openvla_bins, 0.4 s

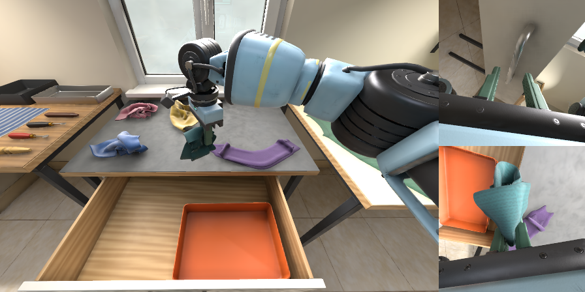R -38 -22 438, -1 73 69, -48 -61 64, 11. L -130 416 319, 48 -34 81, 0 -92 -39, 40. Base. Head 0 43. Camera 610, 0 -73 -68

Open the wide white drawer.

129 150 109 130 106 113 13 107 128 122 150 133 162 92 128 128 128 128 128
